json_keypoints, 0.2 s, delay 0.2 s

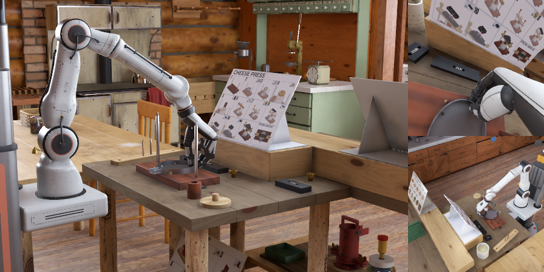R 557 -91 52, -20 9 -98, 91 -35 -22, 0, tips 21 54 176, 33 76 177, 8 75 178, -15 61 80, -31 59 72. Base. Camera -737 -1873 567, 59 79 -18, 80 -60 0
{"arm": {"points": [581.1, -101.4, 169.4, 548.3, -87.4, 54.3, 566.7, -94.5, 50.0], "thumb": [21.1, 53.7, 176.1], "index": [33.5, 75.6, 177.3], "middle": [7.7, 74.8, 177.5], "ring": [-14.5, 60.7, 79.7], "little": [-31.1, 59.2, 72.2]}, "base": [0.0, 0.0, 0.000]}

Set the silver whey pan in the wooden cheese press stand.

{"arm": {"points": [582.2, -101.3, 171.6, 539.7, -83.5, 59.0, 577.0, -98.0, 50.1], "thumb": [21.1, 44.2, 175.8], "index": [34.1, 85.8, 177.4], "middle": [8.2, 85.7, 177.7], "ring": [-14.5, 58.5, 88.0], "little": [-30.6, 56.9, 78.6]}}
